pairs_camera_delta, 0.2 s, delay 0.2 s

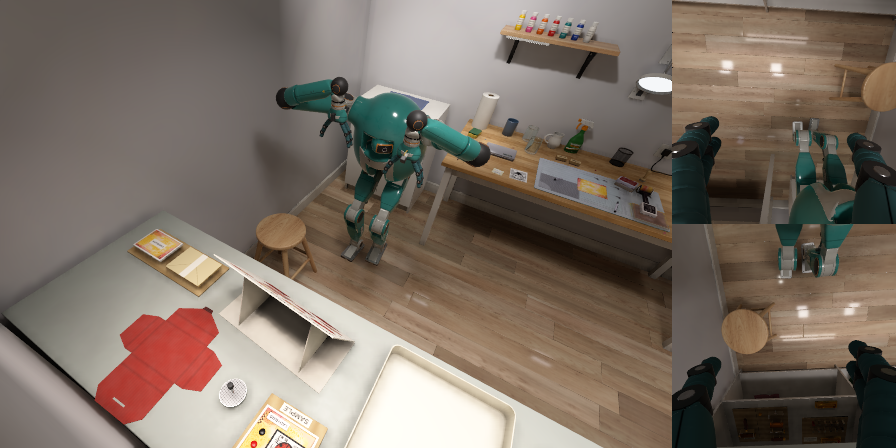R -1 -389 1470, -7 73 68, 86 38 -32, 126, tips 0 -75 146, 12 74 147, -12 74 147. L 264 -188 1278, -7 73 68, -86 -39 32, 126, tips 0 75 145, 12 -74 147, -12 -74 147. Base. Camera 981, 7 -73 -68

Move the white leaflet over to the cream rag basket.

R: position x=+0 y=+0 z=+0 rotation rx=+0.1 ry=+0.0 rz=+0.0 | L: position x=+0 y=+0 z=+0 | base forward=+77 left=+63 turn_left=-0.1
